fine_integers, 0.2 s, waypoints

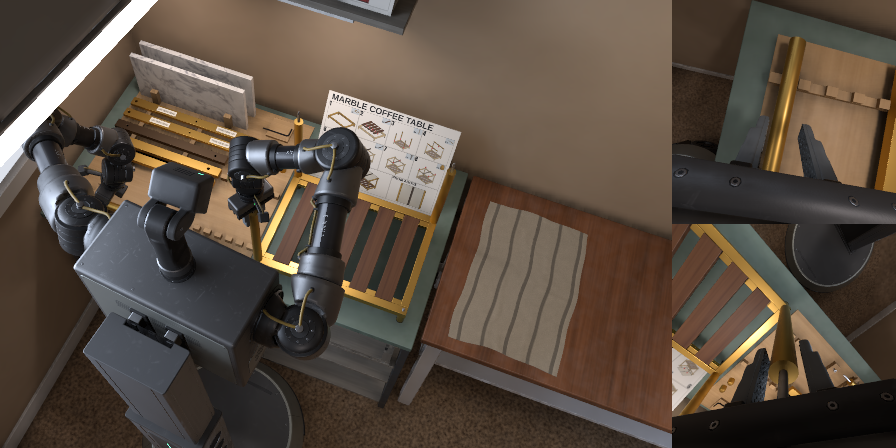R 386 46 315, 1 -1 -100, -91 42 -1, 36. L 351 548 92, -4 42 -91, 100 10 0, 35. Base. Camera -343 -457 1849, 46 17 -87, 44 -90 5
38620,4596,31459,-16955,26411,-171,3557,35072,54826,9176,-18766,-20725,-4147,3518,0,0,0

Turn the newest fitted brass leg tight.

38537,4547,31464,-23103,21208,-154,3557,35022,54779,9220,-18826,-20720,-4119,3518,0,0,-2
